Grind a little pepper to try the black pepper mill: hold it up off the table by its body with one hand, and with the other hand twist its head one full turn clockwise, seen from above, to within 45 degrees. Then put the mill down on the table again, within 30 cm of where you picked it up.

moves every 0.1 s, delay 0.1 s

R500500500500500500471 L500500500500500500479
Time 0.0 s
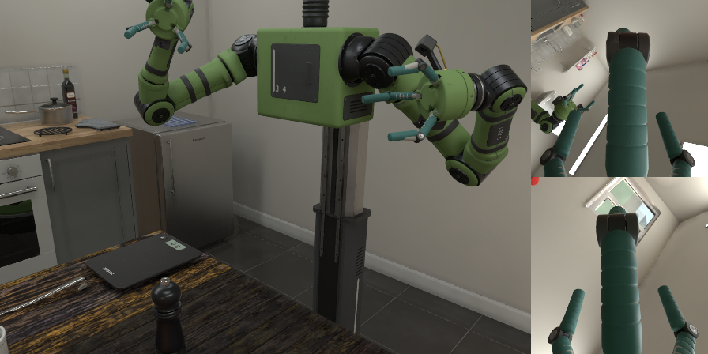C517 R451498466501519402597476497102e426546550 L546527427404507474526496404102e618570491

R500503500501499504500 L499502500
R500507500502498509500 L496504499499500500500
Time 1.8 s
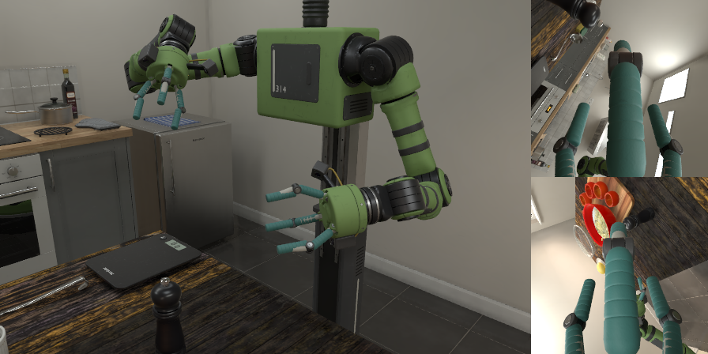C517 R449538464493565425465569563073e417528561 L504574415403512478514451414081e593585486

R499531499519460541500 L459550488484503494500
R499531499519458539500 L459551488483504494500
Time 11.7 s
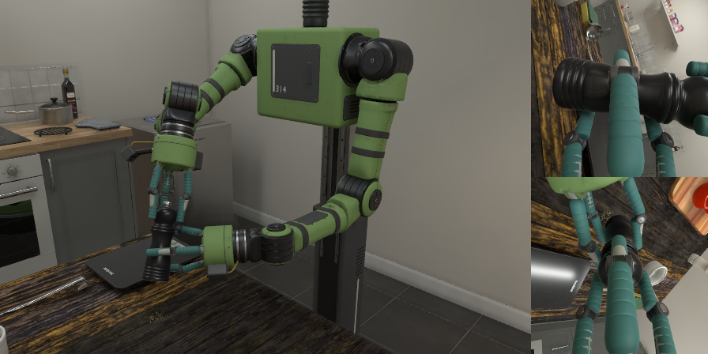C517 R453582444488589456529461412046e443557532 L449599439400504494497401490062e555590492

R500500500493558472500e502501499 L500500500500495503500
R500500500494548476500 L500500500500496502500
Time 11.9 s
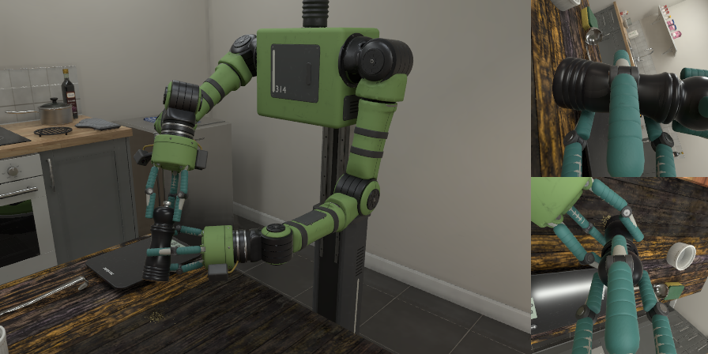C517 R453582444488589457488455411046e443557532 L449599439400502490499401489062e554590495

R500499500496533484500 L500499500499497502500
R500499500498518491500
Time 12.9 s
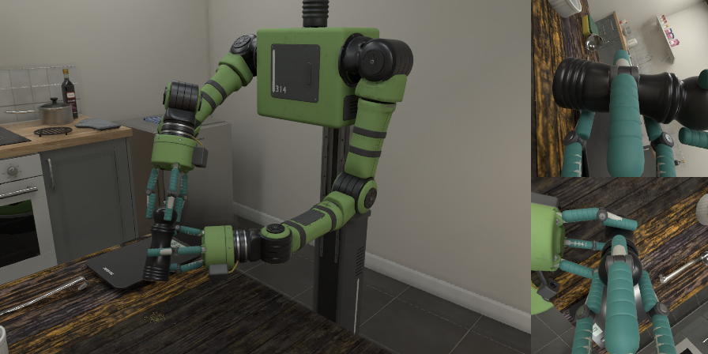C517 R453582444488589457441459431046e445559532 L449599439401500486502401489062e554590497

hold
R500500501
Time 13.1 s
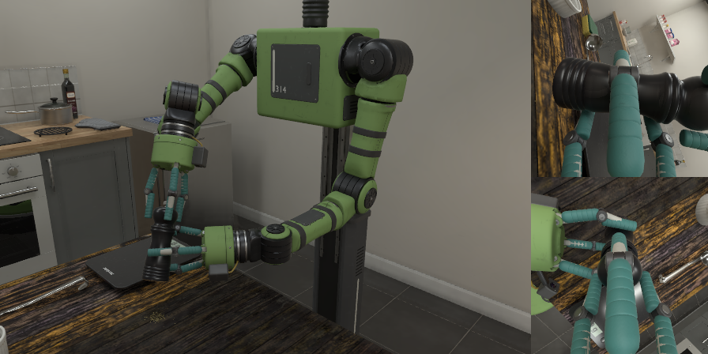C517 R453582444488589456441458431060e445559532 L449599439401499486502401490062e553590497

hold
R501495503
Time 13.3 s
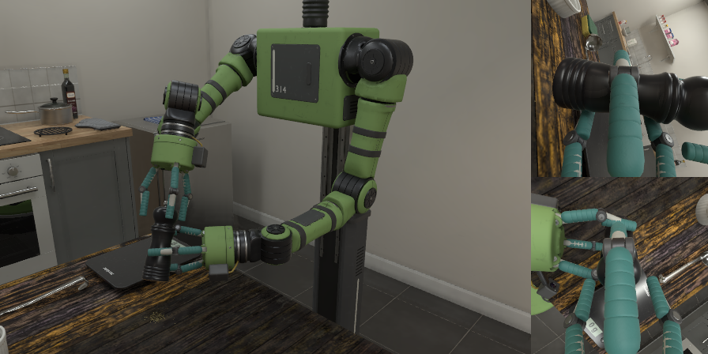C517 R453582444488589457440459431073e445559532 L449599439401499486502401490062e553590497

R501490506
R502479513
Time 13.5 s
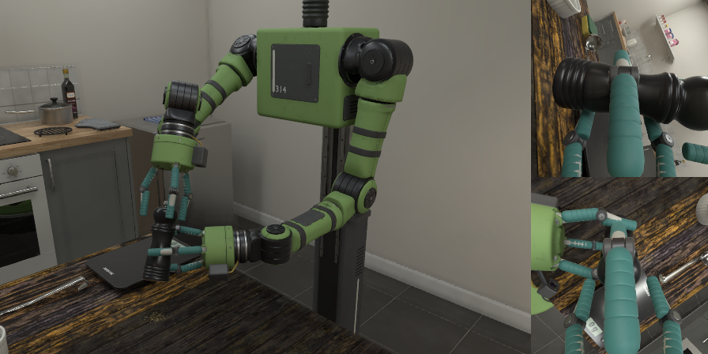C517 R453582445488589457440459431073e445559532 L449599439401499486502401490062e553590497

R503469521e485488505
R502464528501496502500e477481510 L499500496502501499500
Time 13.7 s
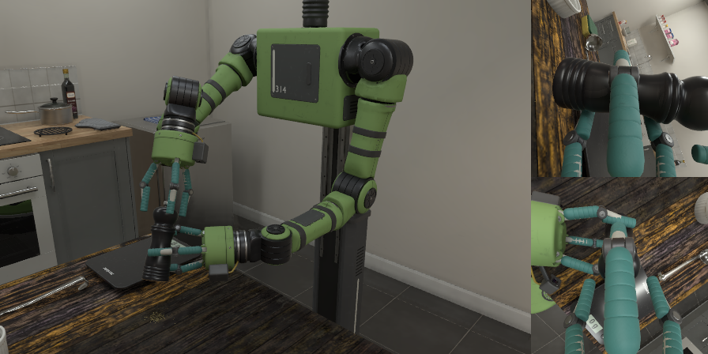C517 R454580446488589457441459431073e444558532 L449599439401499486502401490062e553590497

R501464534502490504500e470475515 L498502490504501499500
R498469537503485507500e468474520 L496505479508503497500
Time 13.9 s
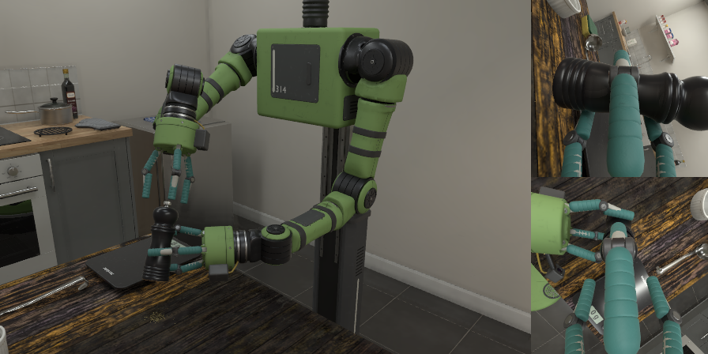C517 R454573450488589456441458431073e441556533 L449599439401499487502401489062e553590497

R496475537503482509500e470477523 L495508469513504496500
R495483534503482509500e473480525 L494512461517506494500
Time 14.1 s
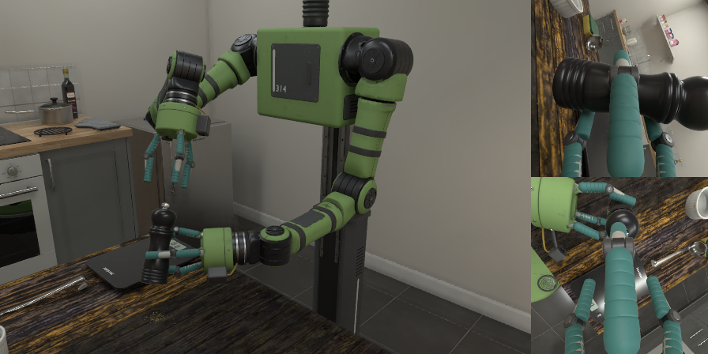C517 R454567456488589456448457426073e436551536 L449600436401501488501401486062e553589494

R495489529503484507500e477481524 L493516458521506493500
R496494522502488505500e482485520 L494519461522506492500
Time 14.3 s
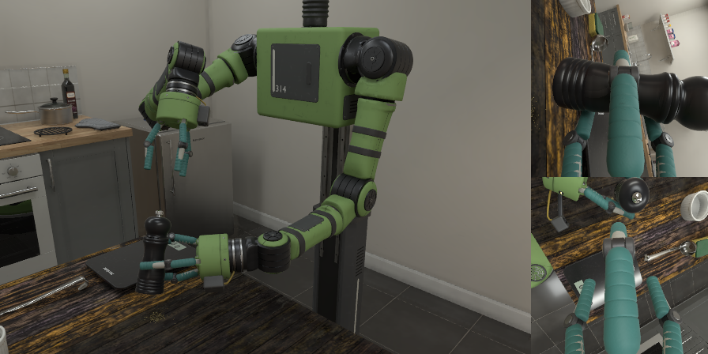C517 R453564461488589456456456422073e431548540 L448601432401503490499402479062e551588486

R497496515502492503500 L495522467522505491500
R498499509 L497524474518504492500
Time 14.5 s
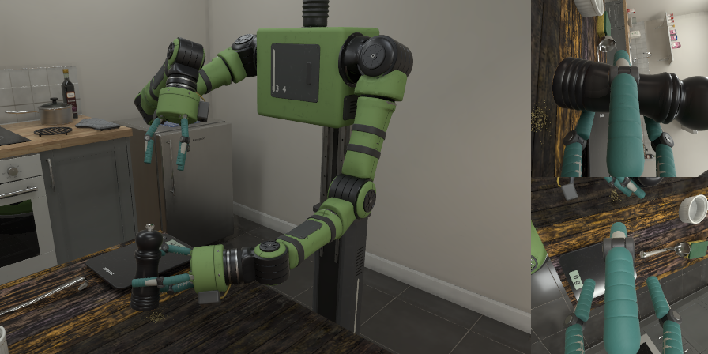C517 R452562467488589456467455417073e427545544 L446604423401509496493407465062e548585478

R500499504501498501500 L498525481513503494500
L499522488508501496500
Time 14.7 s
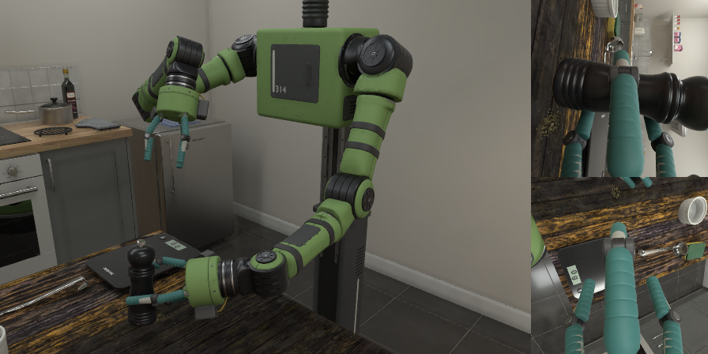C517 R452562468488589457470455416073e426544546 L446608418401515500487412454062e545582471

L499518494
L499511497
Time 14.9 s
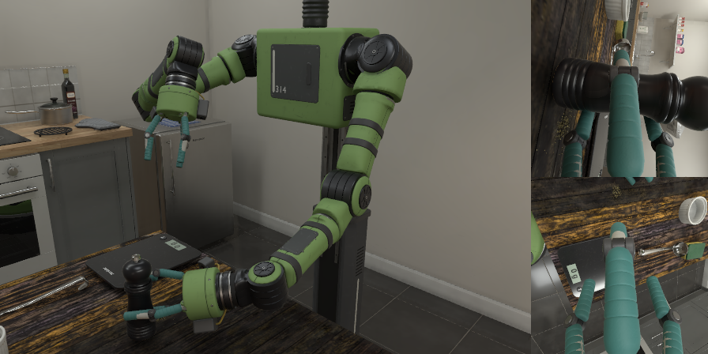C517 R452562469488589457471455415073e426544546 L445612416401516502485415450062e542579466

L500507500
L500503500
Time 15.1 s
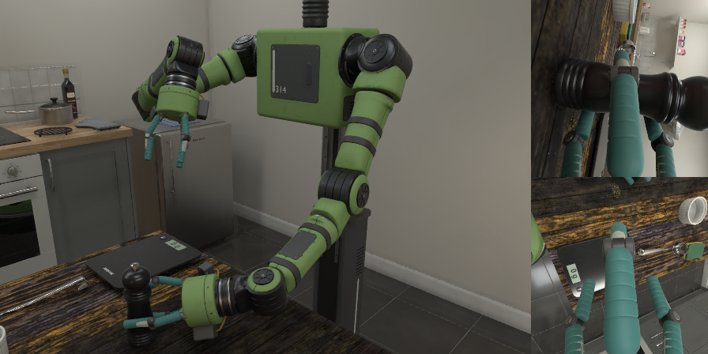C517 R452562469488589457471455415073e426544546 L445615415402518502484416448062e541578465

hold
hold
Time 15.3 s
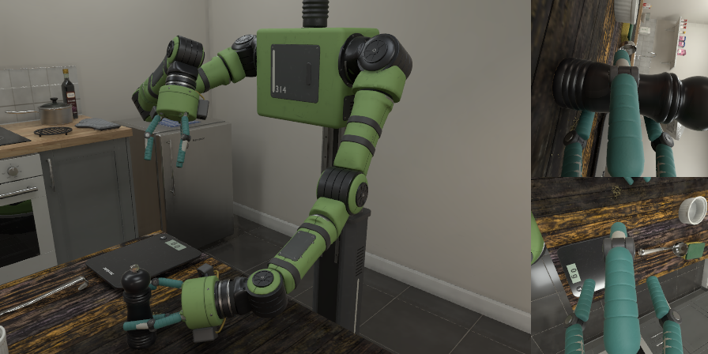C517 R452562469488589457471455415073e426544546 L445616415402518502484416448062e540577465

hold
L500501500500500500519
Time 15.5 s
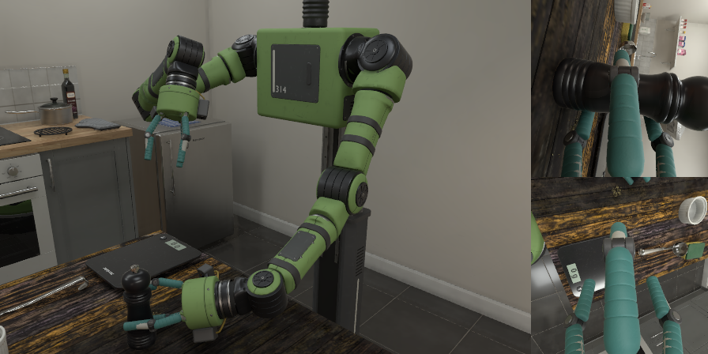C517 R452562469488589457471455415073e426544546 L445616415402518502484416448062e540577465

hold
hold
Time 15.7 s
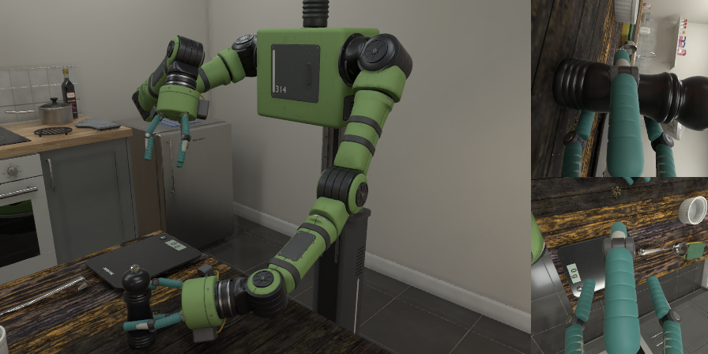C517 R452562469488589457471455415073e426544546 L445616415402518502484416448066e540577465

hold
hold
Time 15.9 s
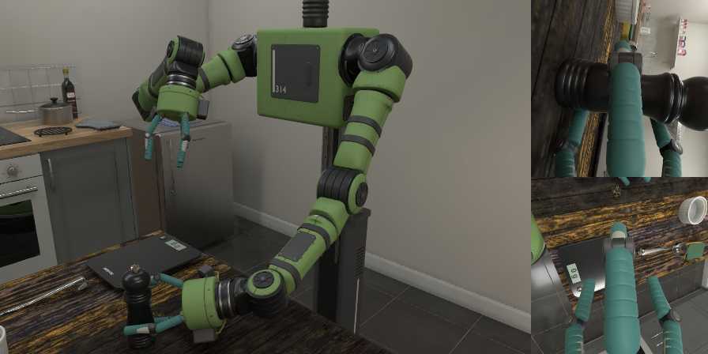C517 R452562469488589457471455415073e426544546 L445616415402518502484416448081e540577465

hold
L502499500
L508499500
L518497499
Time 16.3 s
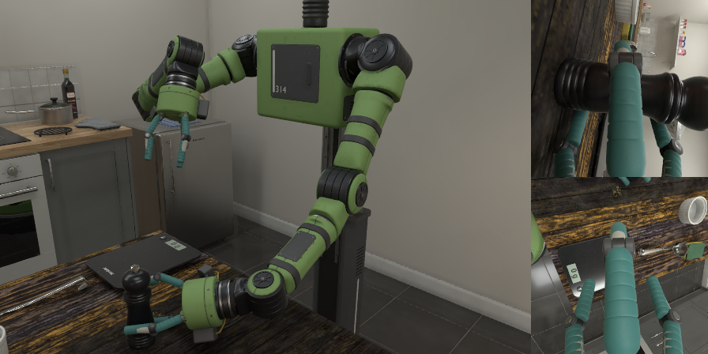C517 R452562469488589457471455415073e426544546 L445616415402518502484416448081e540577465

L532492499
L543483498
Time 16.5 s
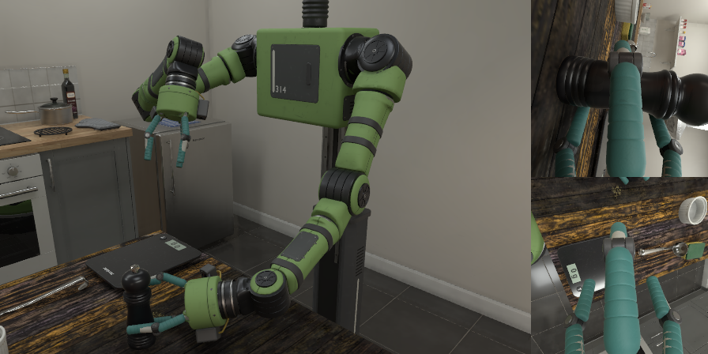C517 R452562469488589457471455415073e426544546 L447616415402518502484416448081e542579466

L550473499
L549464499
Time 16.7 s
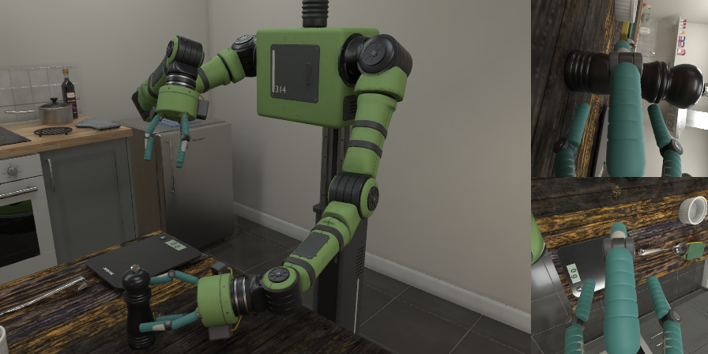C517 R452562469488589457471455415073e426544546 L454614415402518502483416448081e549582468

L542459500500501501500
L531461500
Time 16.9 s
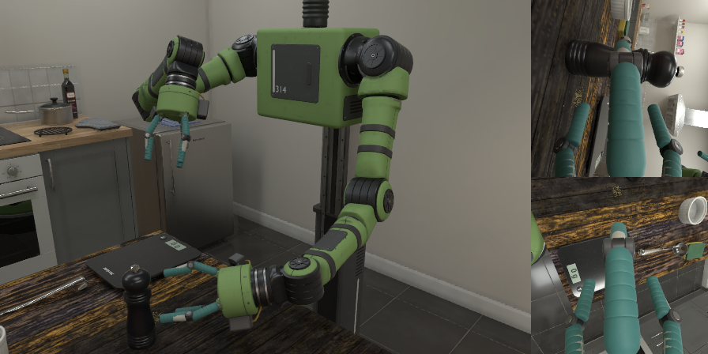C517 R452562469488589457471455415073e426544546 L460610414402518502483416448081e557585470

L520469500
L511479500
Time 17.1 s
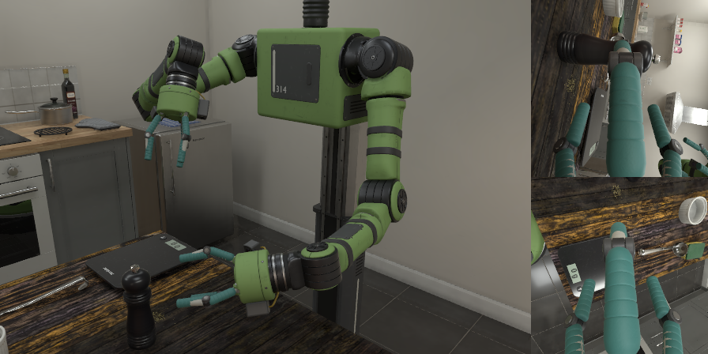C517 R452562469488589457471455415073e426544546 L469601415402518502483416448081e564585471

hold
hold
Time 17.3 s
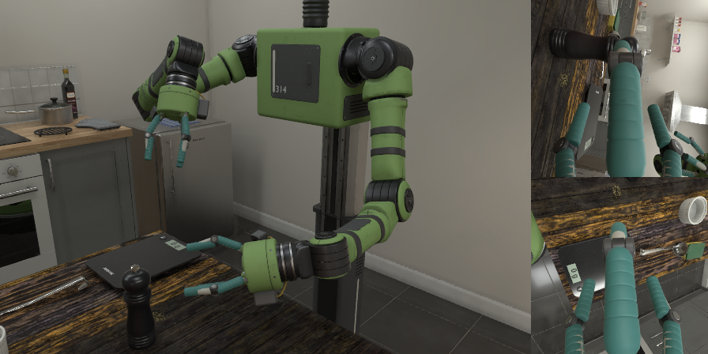C517 R452562469488589457471455415073e426544546 L471597415402518503483416448081e567585471

hold
hold
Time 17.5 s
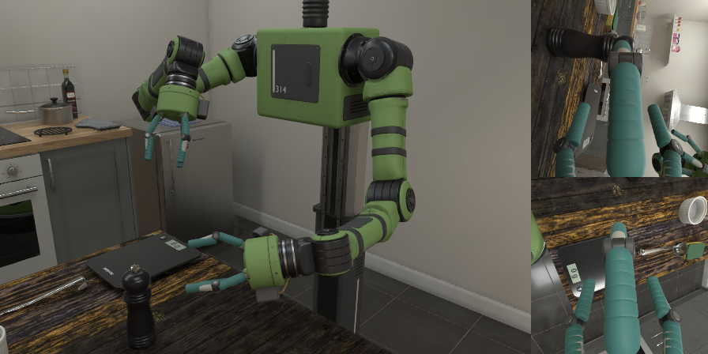C517 R452562469488589457471455415073e426544546 L472596415402518503483416448081e567585471

hold
hold
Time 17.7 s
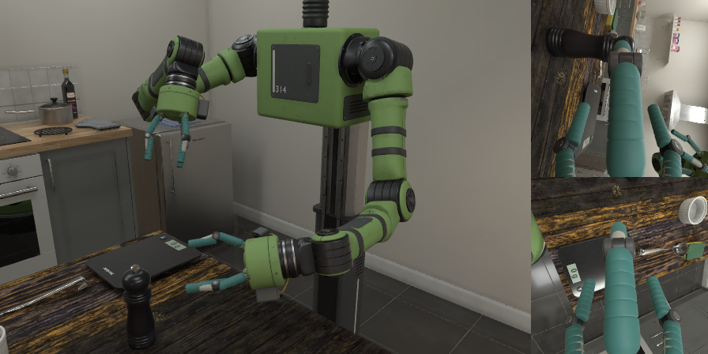C517 R452562469488589457471455415073e426544546 L472596415402517503484416448081e567585471

hold
hold
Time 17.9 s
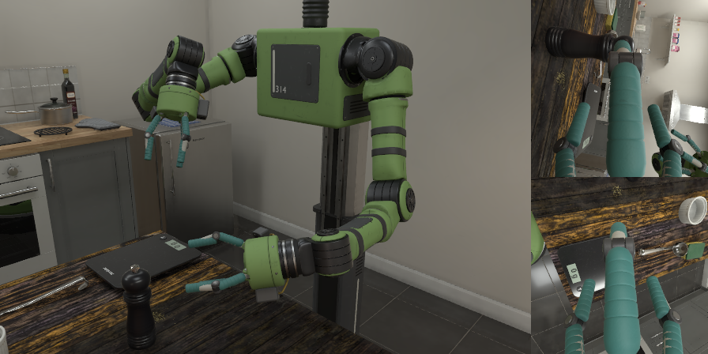C517 R452562469488589457471455415073e426544546 L472596415402517503484416448081e567585471

hold
hold
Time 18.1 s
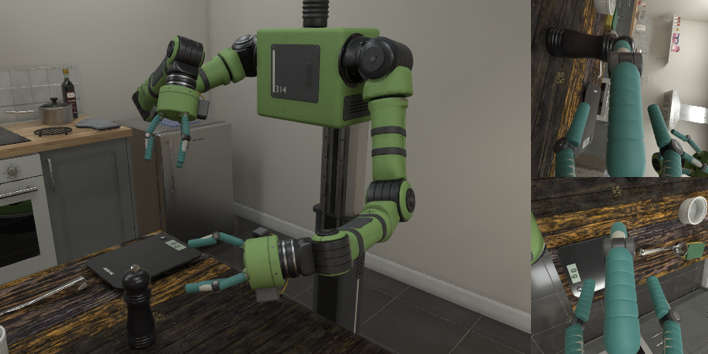C517 R452562469488589457471455415073e426544546 L472596415402517503484416448081e567585471

done
